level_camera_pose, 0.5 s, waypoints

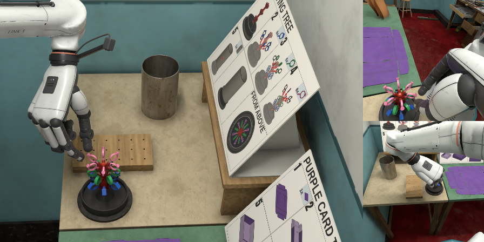R -165 1004 940, 36 92 -18, -49 2 -87, 0, tips 21 51 176, 23 82 178, 9 61 104, -14 56 93, -30 56 84. Base. Camera 1157, 4 69 72, 100 -6 0
R459751485536592482451502413000t500500500i500500500m500500500r500500500l500500500 B500500500

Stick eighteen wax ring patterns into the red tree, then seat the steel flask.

R456749486536592482451502413000i499500500l500499500
